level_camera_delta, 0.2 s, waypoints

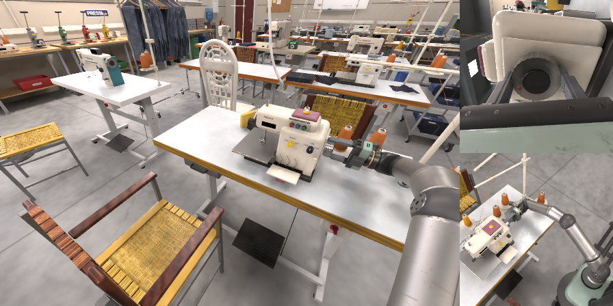R 388 420 580, -86 0 52, 9 98 16, 68. Base. Camera 1305, 0 61 79, 100 0 0

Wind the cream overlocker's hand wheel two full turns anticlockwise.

R500501500502500499490 B500500500
